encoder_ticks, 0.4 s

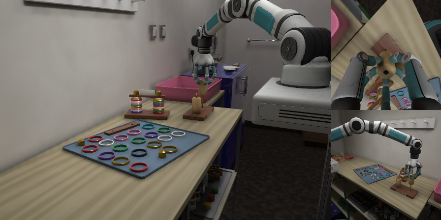R joints 47 60 51 0 69 -136, 552 -522 169, 0 0 -100, 1 100 0, 39, tips 0 -27 146, 26 -9 146, 17 23 146, -16 23 146, -26 -9 146. Torso joints 741. Base. Camera 36 965 443, 43 -86 -27, -89 -45 0
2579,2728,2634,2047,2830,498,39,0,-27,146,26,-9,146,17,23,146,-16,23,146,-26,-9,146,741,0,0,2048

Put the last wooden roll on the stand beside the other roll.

2580,2776,2640,2047,2774,498,25,0,-8,136,0,2,131,2,-1,130,0,1,131,0,0,131,741,0,0,2048
